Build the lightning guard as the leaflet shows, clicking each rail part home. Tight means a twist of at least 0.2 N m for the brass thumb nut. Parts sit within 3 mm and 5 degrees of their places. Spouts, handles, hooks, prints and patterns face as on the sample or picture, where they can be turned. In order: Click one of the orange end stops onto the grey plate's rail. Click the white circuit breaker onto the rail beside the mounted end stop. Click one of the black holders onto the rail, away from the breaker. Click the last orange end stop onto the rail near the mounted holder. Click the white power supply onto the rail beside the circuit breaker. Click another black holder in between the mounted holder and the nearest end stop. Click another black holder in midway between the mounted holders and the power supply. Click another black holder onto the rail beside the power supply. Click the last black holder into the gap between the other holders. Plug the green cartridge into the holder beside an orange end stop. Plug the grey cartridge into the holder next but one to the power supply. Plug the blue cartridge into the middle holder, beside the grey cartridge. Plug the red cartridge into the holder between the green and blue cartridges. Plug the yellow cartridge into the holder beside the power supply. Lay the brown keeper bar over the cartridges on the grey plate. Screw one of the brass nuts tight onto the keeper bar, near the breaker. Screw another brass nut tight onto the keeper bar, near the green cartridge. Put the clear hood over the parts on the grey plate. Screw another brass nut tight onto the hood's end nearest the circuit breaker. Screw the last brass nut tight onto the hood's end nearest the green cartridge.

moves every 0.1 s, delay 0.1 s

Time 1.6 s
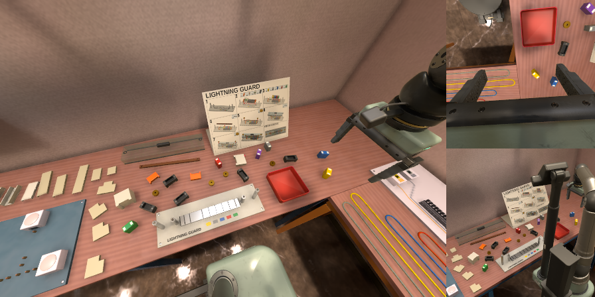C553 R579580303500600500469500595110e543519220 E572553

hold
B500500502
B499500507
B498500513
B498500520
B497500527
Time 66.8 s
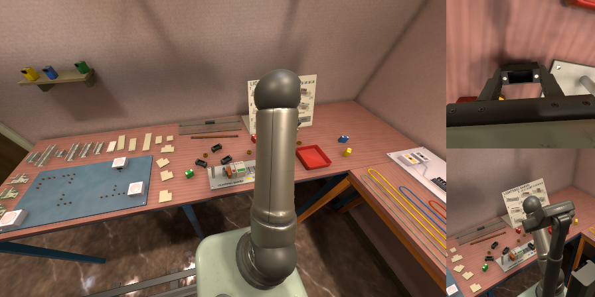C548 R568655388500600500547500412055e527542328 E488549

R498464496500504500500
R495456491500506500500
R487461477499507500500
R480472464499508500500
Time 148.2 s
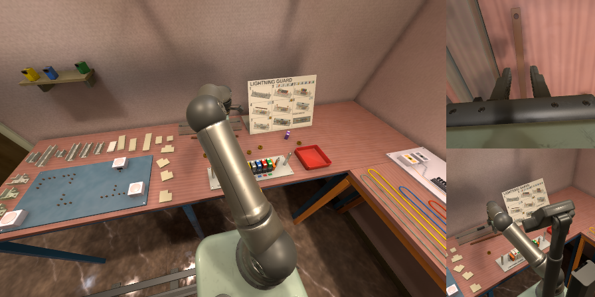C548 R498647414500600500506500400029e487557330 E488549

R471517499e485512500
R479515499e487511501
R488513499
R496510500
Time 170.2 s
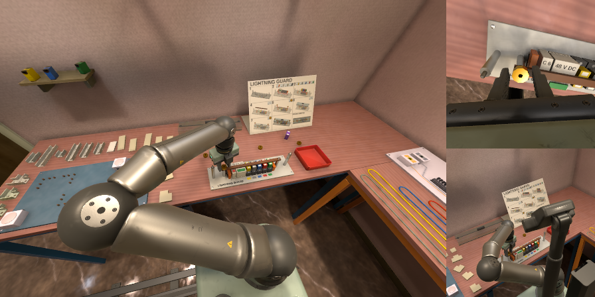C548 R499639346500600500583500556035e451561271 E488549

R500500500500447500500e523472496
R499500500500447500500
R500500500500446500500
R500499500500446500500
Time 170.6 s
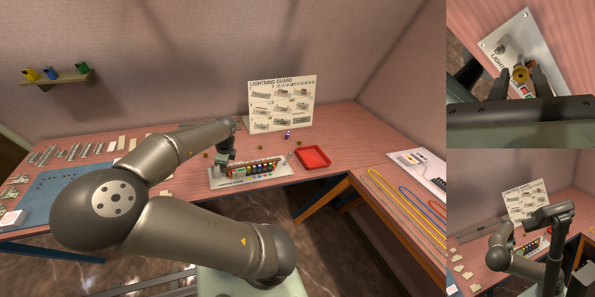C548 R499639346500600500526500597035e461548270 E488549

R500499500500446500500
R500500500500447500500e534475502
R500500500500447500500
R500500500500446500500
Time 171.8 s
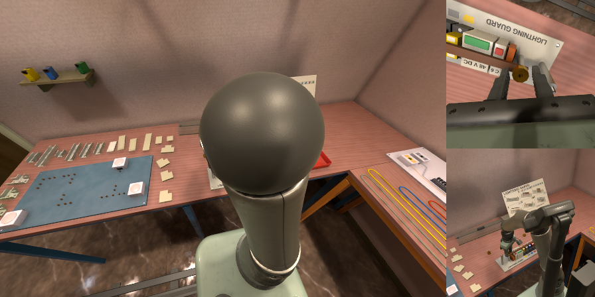C548 R499639346500600500426500433035e507522277 E488549

R500500500500446500500
R500500500499446500500
R500500500499447500500
R500500500500447501500
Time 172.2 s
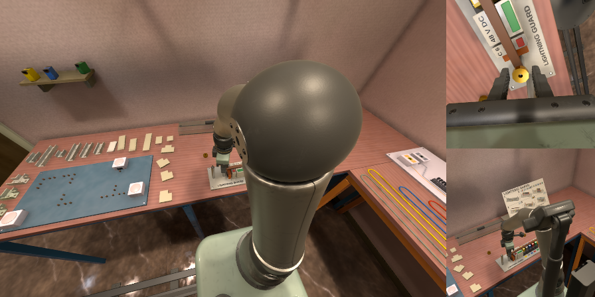C548 R499639346500600500498500400035e513521279 E488549

R500500500500446501500
R500500500500446500500
R500500500500449500500e502500499
R500500500500460500500
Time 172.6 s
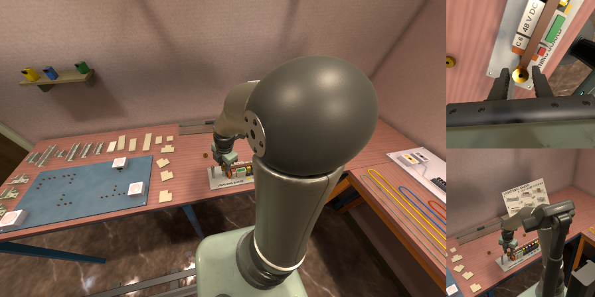C548 R499639346500600499564500423035e516521280 E488549

R499500500500472500500
R500500500500486500500
R500500500500496500500
hold
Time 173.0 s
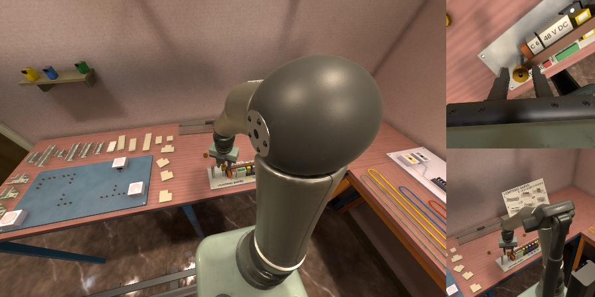C548 R499639346500600500595500468035e516521280 E488549

R501500500500500500465
hold
R500500500
hold
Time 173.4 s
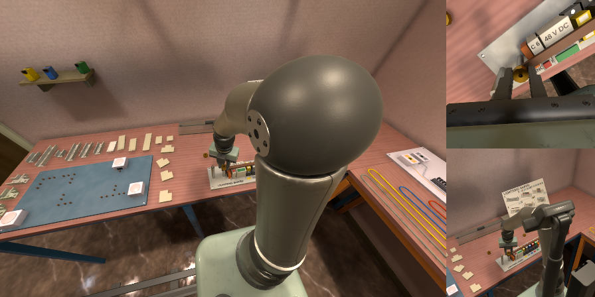C548 R499639346500600500595500469023e516521280 E488549

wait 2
R500500500500512500500
R500500500500525500500
R500500500500539500500
R500500500500549500500
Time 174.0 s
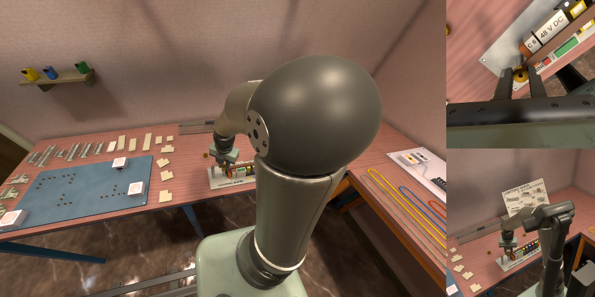C548 R499639346500600500588500452023e516521280 E488549

R500500500500553500500e494500497
R500500500500553500500
R500500500500554500500
R500500500500554500500e492501497
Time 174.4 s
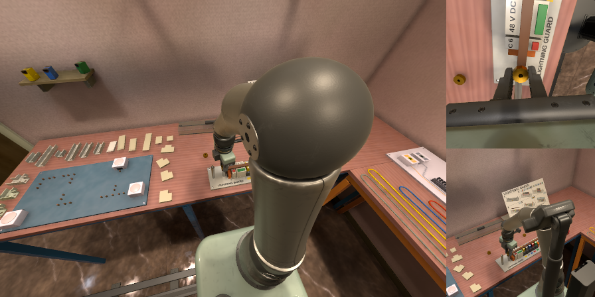C548 R499639346500600500529500404023e514521279 E488549

R500500500500554499500
R500500500500554499500
R500500500500554500500e485502496
R500500500500553500500
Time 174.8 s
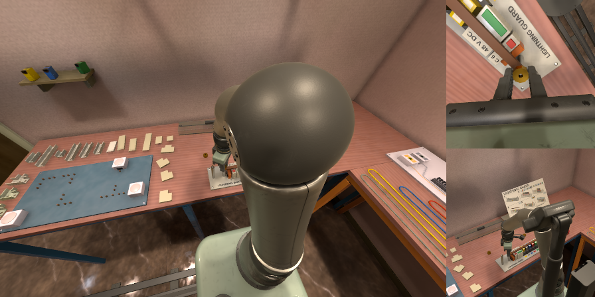C548 R499639346500600500449500414023e510522278 E488549

R500500500500553500500e477505493
R500500500500554500500
R500500500500554499500
R500499500500554499500e463513492
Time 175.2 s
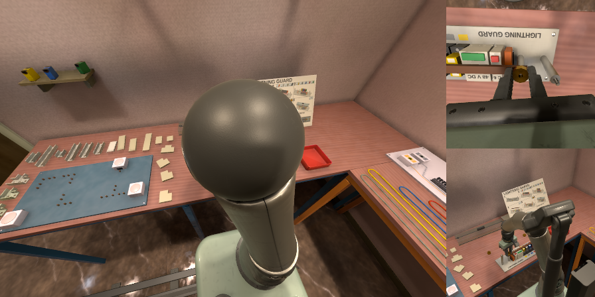C548 R499639345500600500402500478023e501524275 E488549

R500499500500554500500
R501499500500553499500e458520493
R501499500500553499500
R501499500500554499500
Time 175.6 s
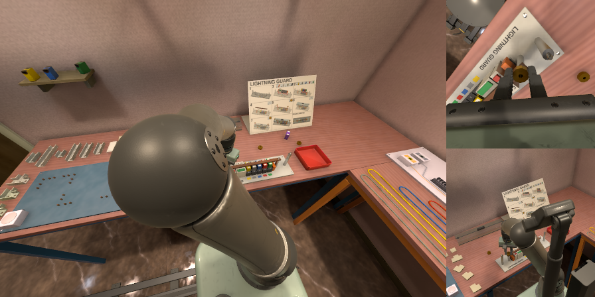C548 R499639345500600500417500556023e484531271 E488549

R501499500500554499500
R501499500500553499500e462530498
R501499500500553500500
R501499500500554499500
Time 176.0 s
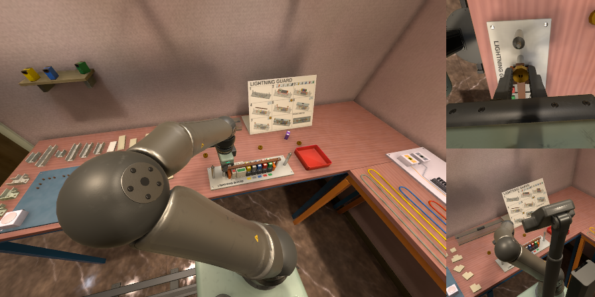C548 R499639345500600500485500599023e468542270 E488549

R501499500499554499500
R501499500500552500500
R501499500500545500500
R501499500500537499500e483524503
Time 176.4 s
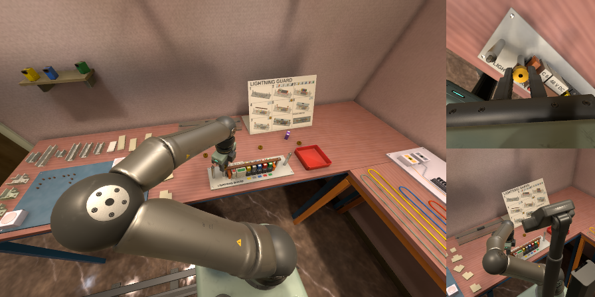C548 R499639346500600500561500579023e455555270 E488549

R500499500500527499500
R500499500500517500512
R501499500500508500500
hold
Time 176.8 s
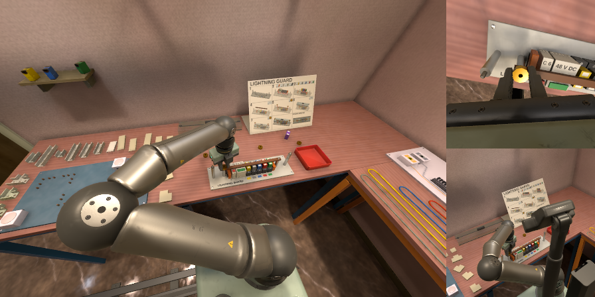C548 R499639346500600500588500547023e450562272 E488549

hold
hold
hold
R500500499500477500500
R500500500500455500500
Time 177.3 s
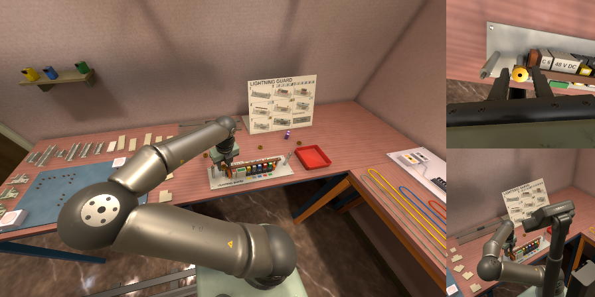C548 R499639346500600500587500549035e450562272 E488549

R500500500500447500500e521472496
R500500500500446500500
R500500499500446500500
R500500500500446500500
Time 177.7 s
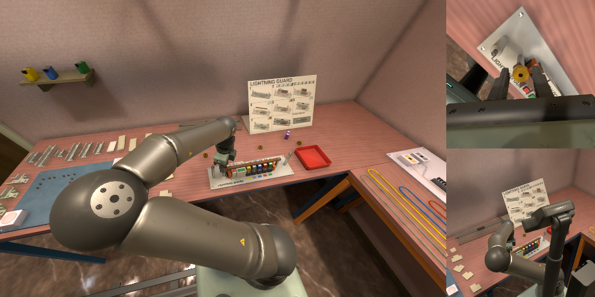C548 R499639346500600500525500597035e459550270 E488549

R500500501500446500500
R500499500500447500500
R500499500500447500500e533476501
R500500500500447500500
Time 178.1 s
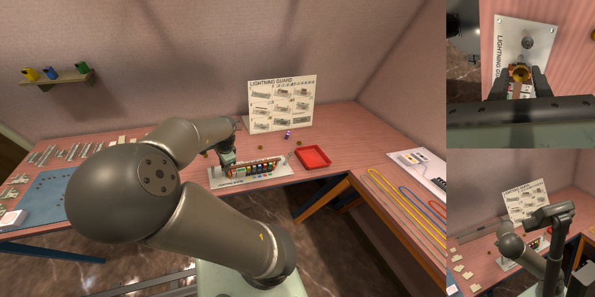C548 R499639346500600500447500585035e474537270 E488549

R500500500500447500500
R500500500500446500500
R500500500500446500500e537484507
R500500500500447500500
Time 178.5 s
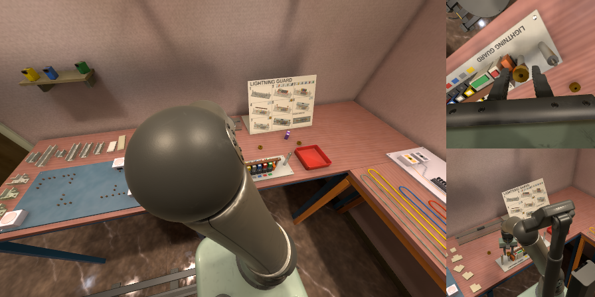C548 R499639346500600500402500518035e490528272 E488549

R500500499500447500500
R500500500500447500500e528492508
R500499500500447500500
R500500500500447500500
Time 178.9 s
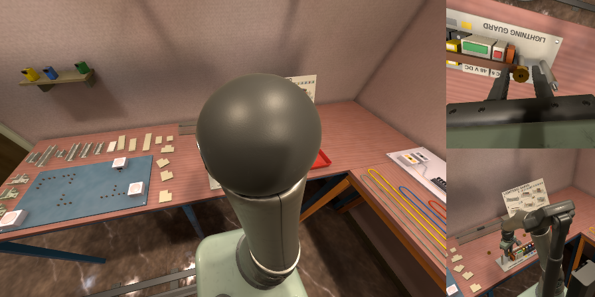C548 R499639345500600500419500441035e505523276 E488549

R501500500500447500500
R500500500500446500500e509499503
R500500500500446500500
R499500500500447500500
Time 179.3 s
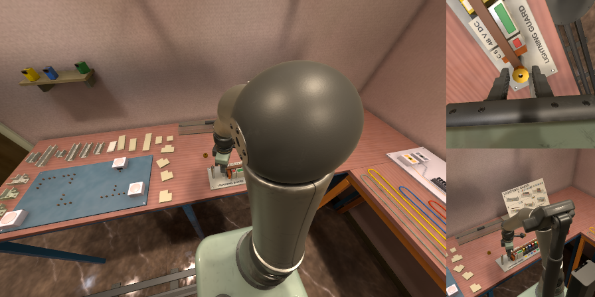C548 R499639345500600500488500401035e512521278 E488549

R500500500500447500500
R500500500500446500500
R500500500500446500500
R500500500500448500500
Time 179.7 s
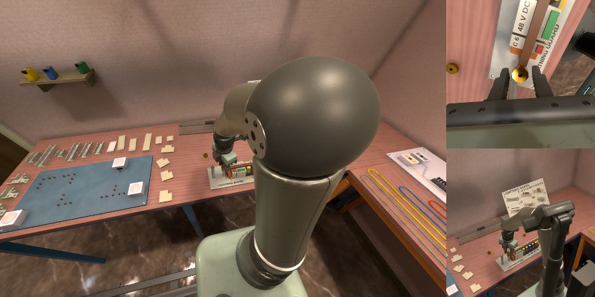C548 R499639345500600500564500423035e516521279 E488549

R500500500500459500500
R500500500500473500500
R500500500500486500500
hold
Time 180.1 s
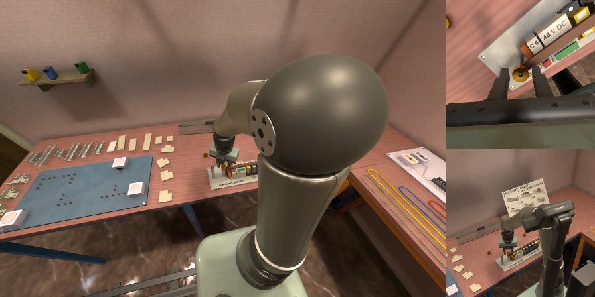C548 R499639346500600500594500467035e517521280 E488549

hold
R500500500500501500465
hold
hold
hold
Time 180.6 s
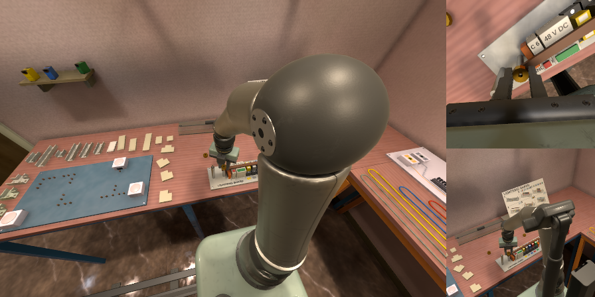C548 R499639346500600500595500468023e517521280 E488549

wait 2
R500500500500511500500
R500500500500525500500e495500499
R500500500499538500500
R500500500500548500500
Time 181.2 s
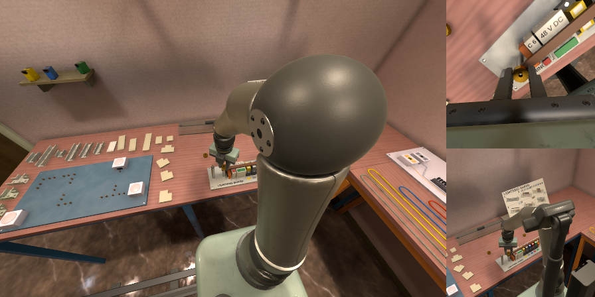C548 R499639346500600500588500452023e516521279 E488549

R500500500500553500500
R500500500500554500500e493501498
R500500500500554500500
R500500500500554500500
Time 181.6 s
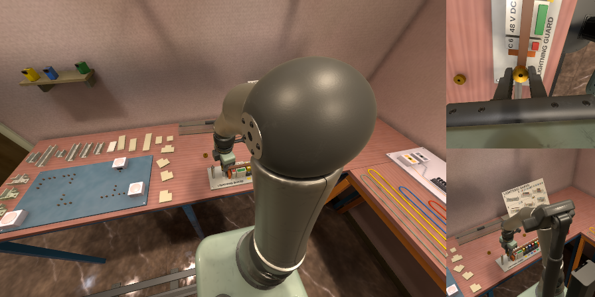C548 R499639346500600500529500404023e514521279 E488549

R500500500500554500500e490502497
R500500500500554500500
R500500500500554500500
R500500500500554500500e482504495
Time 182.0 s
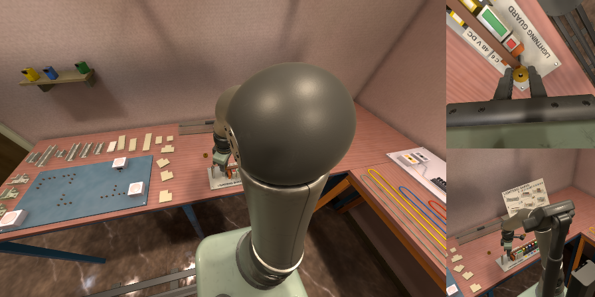C548 R499639346500600500450500414023e511522277 E488549

R500500500500554500500
R500500500500554500500e472507493
R500500500500554500500
R500500500500553500500
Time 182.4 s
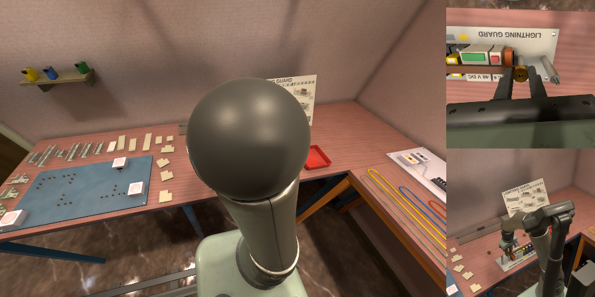C548 R499639345500600500402500478023e501524275 E488549

R500500500500553500500e461516492
R501500500500554500500
R501500500500554499500
R501500500500553499500
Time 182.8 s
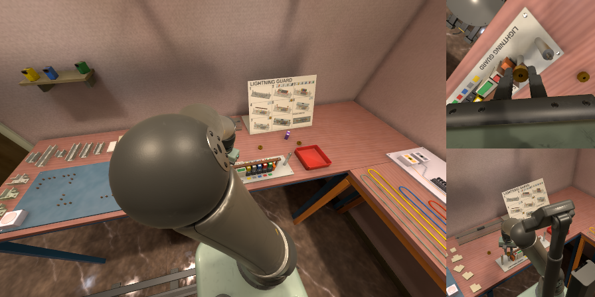C548 R499639345500600500418500557023e485530271 E488549

R501500500500553499500
R501500500499554500500
R501500500499554500500e463531500
R501500500500553499500
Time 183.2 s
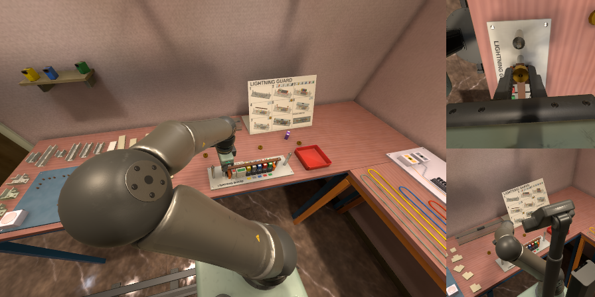C548 R499639346499600500485500599023e469541270 E488549

R501499500499553499500
R501499500499553499500
R501499500500546499500
R501499500500537499500
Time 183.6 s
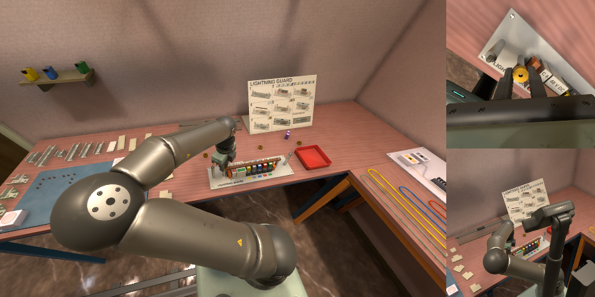C548 R499639346499600500561500579023e456554270 E488549

R501499500500526499500
R501499500500516499512
R501499500500508499500
hold
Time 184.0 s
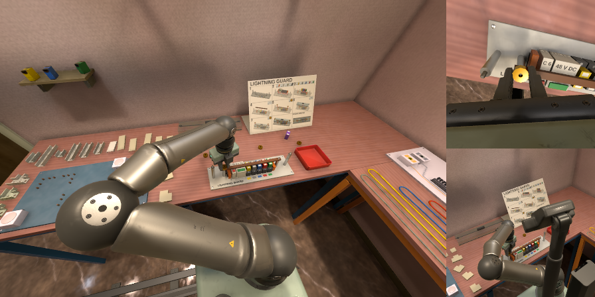C548 R499639346500600500588500547028e451561271 E488549

R500501499
hold
hold
hold
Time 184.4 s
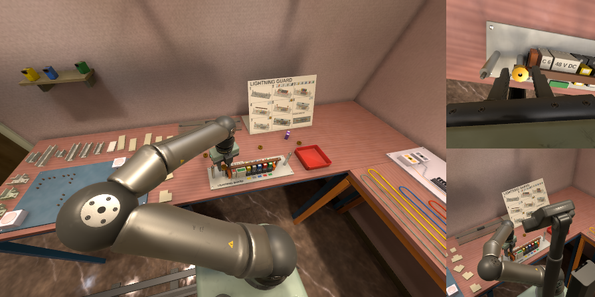C548 R499639346500600500589500545035e450562271 E488549

R500500500500477500500e507489499
R500500500500455500500
R500500500500447501500
R500500500500446500500
